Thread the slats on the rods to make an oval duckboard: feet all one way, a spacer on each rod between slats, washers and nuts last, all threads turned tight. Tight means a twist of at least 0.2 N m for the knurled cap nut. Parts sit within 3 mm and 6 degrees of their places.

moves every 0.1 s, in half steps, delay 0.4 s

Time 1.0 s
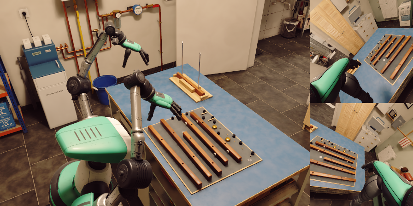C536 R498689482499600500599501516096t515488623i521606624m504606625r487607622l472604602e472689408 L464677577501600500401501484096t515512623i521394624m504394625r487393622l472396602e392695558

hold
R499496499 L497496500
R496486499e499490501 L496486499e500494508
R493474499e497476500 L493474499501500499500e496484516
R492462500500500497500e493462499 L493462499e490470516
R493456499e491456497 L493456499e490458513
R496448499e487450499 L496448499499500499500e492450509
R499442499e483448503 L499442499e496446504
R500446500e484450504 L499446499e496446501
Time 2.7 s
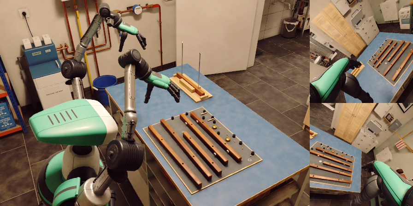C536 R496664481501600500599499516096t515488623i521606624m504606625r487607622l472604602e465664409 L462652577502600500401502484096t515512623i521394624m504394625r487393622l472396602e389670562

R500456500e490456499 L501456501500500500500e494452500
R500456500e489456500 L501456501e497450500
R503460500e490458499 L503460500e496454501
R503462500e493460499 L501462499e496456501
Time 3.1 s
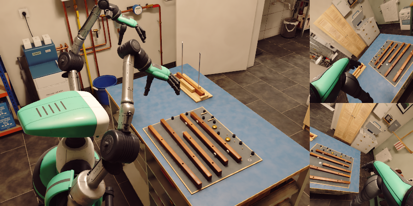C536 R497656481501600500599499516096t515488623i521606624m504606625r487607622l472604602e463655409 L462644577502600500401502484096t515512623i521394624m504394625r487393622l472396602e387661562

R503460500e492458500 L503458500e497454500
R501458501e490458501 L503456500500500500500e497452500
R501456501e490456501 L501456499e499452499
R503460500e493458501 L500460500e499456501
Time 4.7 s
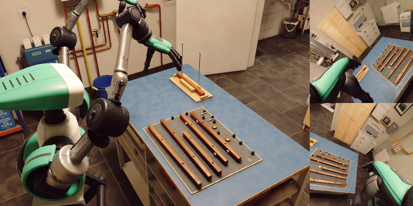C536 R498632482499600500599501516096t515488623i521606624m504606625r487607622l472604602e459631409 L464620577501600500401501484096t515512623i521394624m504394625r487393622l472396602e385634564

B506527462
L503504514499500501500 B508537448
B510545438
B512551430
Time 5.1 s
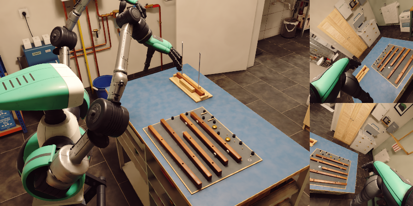C536 R498632480499600500599501514096t515488623i521606624m504606625r487607622l472604602e457631410 L465619576501600500401501486096t515512623i521394624m504394625r487393622l472396602e388634567

B513553427
B513552427
B512548432
B510542441
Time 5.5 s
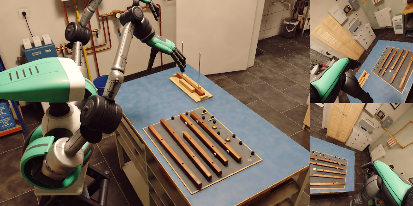C536 R503632481499600500600501499096t515488623i521606624m504606625r487607622l472604602e451631418 L485619582501600500400501501096t515512623i521394624m504394625r487393622l472396602e409634584

B507534453
B505524467
B502512484
hold
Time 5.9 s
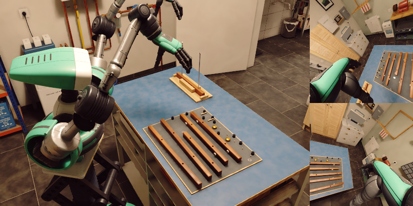C536 R509632481499600500598501479096t515488623i521606624m504606625r487607622l472604602e445631428 L512620582500600499402501521096t515512623i521394624m504394625r487393622l472396602e436634599

hold
hold
hold
hold
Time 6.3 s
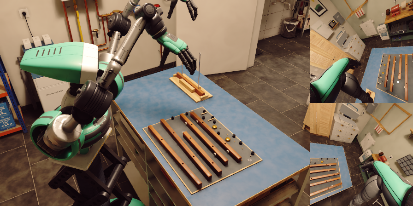C536 R512632481499600500596501471096t515488623i521606624m504606625r487607622l472604602e443631431 L523620582500600499404500529096t515512623i521394624m504394625r487393622l472396602e445634602

hold
hold
hold
R491498475500504500500e489494483
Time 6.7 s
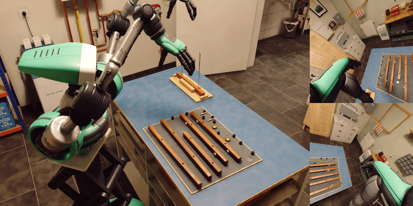C536 R511632479499600500596501471096t515488623i521606624m504606625r487607622l472604602e443631431 L521619580501600500404501529096t515512623i521394624m504394625r487393622l472396602e445634602

R487500453500508500500e473488462
R478498425500512500500e456484442
R471498407500514500500e453492431
R467496394500516500500e449496430
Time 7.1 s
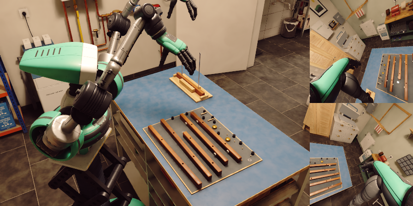C536 R511632479499600500596501471096t515488623i521606624m504606625r487607622l472604602e443630430 L521619580500600499404501529096t515512623i521394624m504394625r487393622l472396602e445634602

R468498393500518500500e446500435
R468498393500518500500e450506440
R468498396500518500500e459512442
R468498396499518501500e461516445
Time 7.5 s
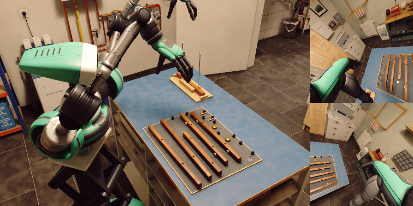C536 R506632463499600500593501463096t515488623i521606624m504606625r487607622l472604602e433628417 L522619581500600499404501529096t515512623i521394624m504394625r487393622l472396602e445634602

R468498396499518501500e461518451
R470500394499518501500e463520455
R470498394500516500500e463522458
R468498396500516500500e463522461
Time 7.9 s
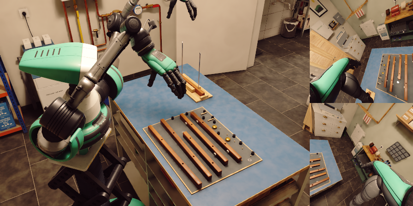C536 R499632441500600501587500451096t515488623i521606624m504606625r487607622l472604602e424630404 L521619580500600499404501529096t515512623i521394624m504394625r487393622l472396602e445634602

R468498396500518500500e464522465
R468498396499518501500e467520471
R471498398499516501500
R475500417499514501500
